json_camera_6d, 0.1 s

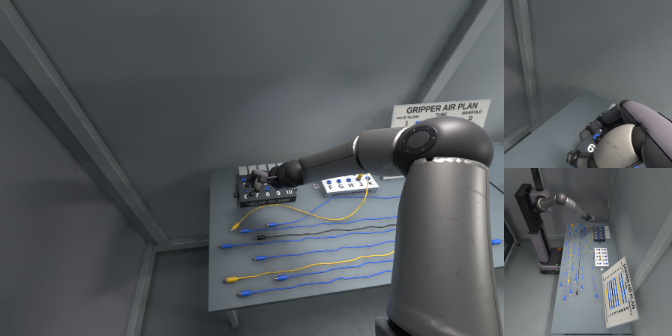R -14 77 661, -53 74 42, -30 -63 72, 9, tips 13 24 105, 13 55 106, 5 36 62, -8 34 55. Base. Camera 678, 0 -70 -72
{"arm": {"position": [-0.014, 0.077, 0.661], "rotation": [-0.790, -0.257, -0.557, -0.303, -0.626, 0.718], "gripper": 0.009, "thumb": [0.013, 0.024, 0.105], "index": [0.013, 0.055, 0.106], "middle": [0.005, 0.036, 0.062], "ring": [-0.008, 0.034, 0.055]}, "base": [0.000, 0.000, 0.000]}

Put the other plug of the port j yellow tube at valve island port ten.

{"arm": {"position": [-0.015, 0.090, 0.677], "rotation": [-0.697, -0.188, -0.692, -0.491, -0.579, 0.651], "gripper": 0.009, "thumb": [0.013, 0.023, 0.104], "index": [0.013, 0.054, 0.106], "middle": [0.005, 0.036, 0.062], "ring": [-0.008, 0.034, 0.055]}, "base": [0.000, 0.000, 0.000]}
